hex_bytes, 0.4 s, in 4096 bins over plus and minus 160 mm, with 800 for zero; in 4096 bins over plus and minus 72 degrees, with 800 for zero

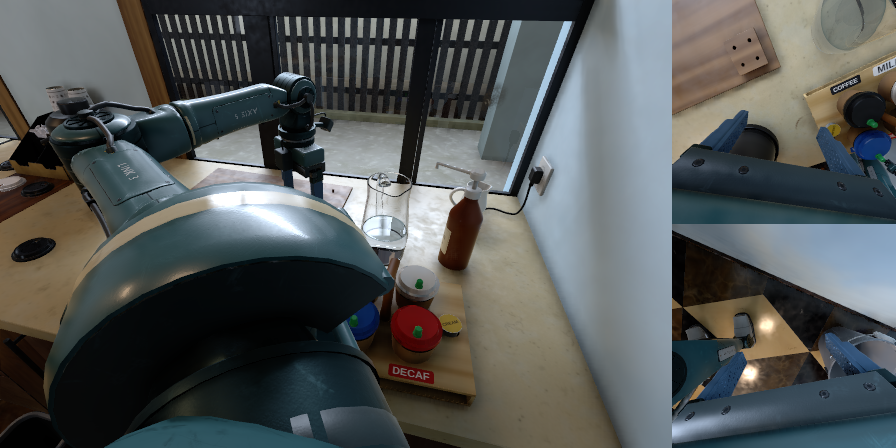R 181 930 -404, 1 100 -1, 36 -1 -93, 110. L -72 354 579, 0 100 0, 62 0 -78, 96. Base. Head 70 36. Camera 1418, 0 59 80, 100 0 0

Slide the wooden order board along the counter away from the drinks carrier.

done
